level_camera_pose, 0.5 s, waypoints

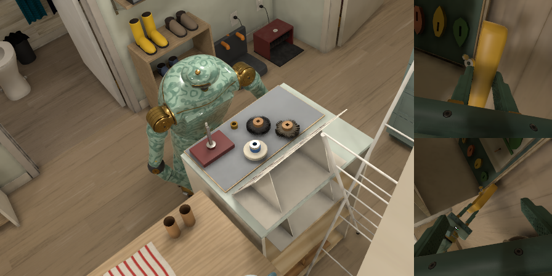R -157 1865 1153, 81 57 15, -56 82 -10, 110. L 83 1961 1314, 21 94 -27, -57 34 75, 29. Base. Camera 2113, -12 76 64, 99 15 0
R461966538581557515444582490110 L521990579521594473443534575029 B500500500

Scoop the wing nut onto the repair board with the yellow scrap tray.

L522990577518596477442529576019
